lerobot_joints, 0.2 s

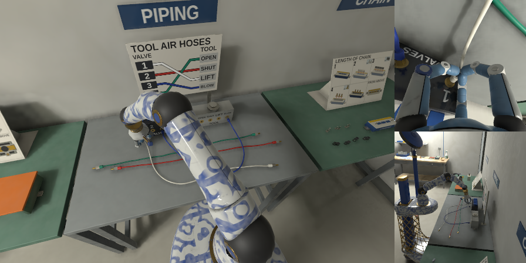R joints -21 55 12 78 -31 37 -40, 624 264 884, 29 0 -96, 0 100 0, 1, tips 0 -10 132, 8 5 132, -2 6 131. Torso joints 585. Base. Camera 12 132 1605, 63 -16 -76, -25 -97 0
{"j1.pos": -20.7, "j2.pos": 54.8, "j3.pos": 12.4, "j4.pos": 77.8, "j5.pos": -30.9, "j6.pos": 36.6, "j7.pos": -40.1, "grip.pos": 1, "thumb_x.pos": 0.0, "thumb_y.pos": -10.0, "thumb_z.pos": 132.3, "index_x.pos": 8.3, "index_y.pos": 4.8, "index_z.pos": 131.9, "middle_x.pos": -2.3, "middle_y.pos": 6.0, "middle_z.pos": 130.7, "t1.pos": 584.6, "forward.pos": 0.0, "left.pos": 0.0, "turn_left.pos": 0.0}

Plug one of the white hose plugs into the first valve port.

{"j1.pos": -20.8, "j2.pos": 54.2, "j3.pos": 12.1, "j4.pos": 79.1, "j5.pos": -31.1, "j6.pos": 35.7, "j7.pos": -39.5, "grip.pos": 5, "thumb_x.pos": 0.0, "thumb_y.pos": 6.4, "thumb_z.pos": 120.1, "index_x.pos": -12.3, "index_y.pos": -7.1, "index_z.pos": 112.2, "middle_x.pos": 12.7, "middle_y.pos": -7.7, "middle_z.pos": 112.0, "t1.pos": 584.5, "forward.pos": 0.1, "left.pos": 0.0, "turn_left.pos": 0.0}
